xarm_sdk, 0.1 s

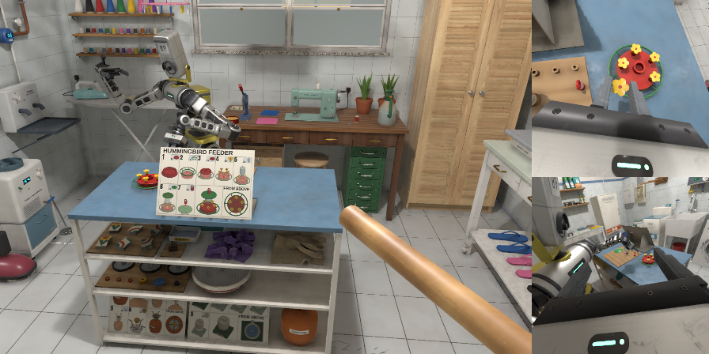R 367 -153 446, -22 97 -7, 97 23 6, 110. L 336 501 130, 61 32 -73, 46 -89 -1, 29. Base. Camera 952 2350 880, -50 -76 -42, -84 55 0
right.set_servo_cartesian([367.1, -153.3, 446.0, 138.1, -84.7, 145.0])
right.set_gripper_position(850)
left.set_servo_cartesian([336.2, 500.5, 130.0, -179.4, -43.2, 26.7])
left.set_gripper_position(227)
base.move(0.0, 0.0, 0.0)

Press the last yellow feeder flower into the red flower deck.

right.set_servo_cartesian([367.2, -153.4, 445.9, 137.9, -84.7, 145.1])
left.set_servo_cartesian([352.6, 473.8, 101.0, -179.7, -43.3, 26.7])
left.set_gripper_position(3)
